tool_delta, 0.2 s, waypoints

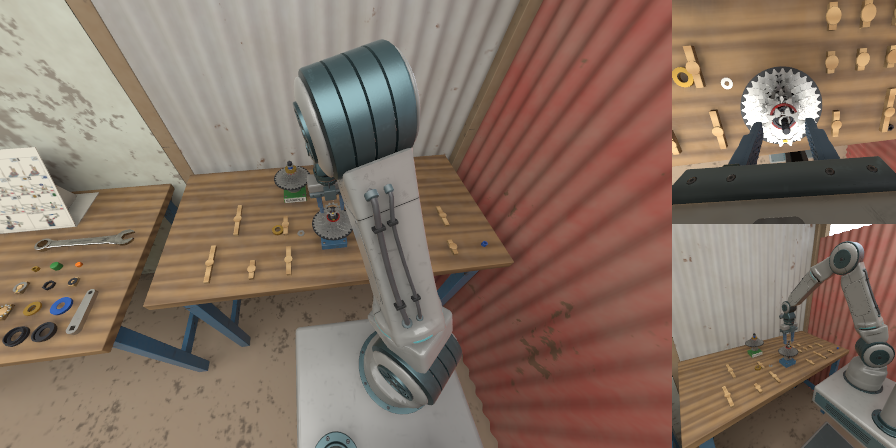R -12 556 495, 8 100 2, 99 -8 13, 51. Base. Head -7 52. Camera 732, 0 79 61, 100 0 0

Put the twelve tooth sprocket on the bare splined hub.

R500499523500500500487 B500500500
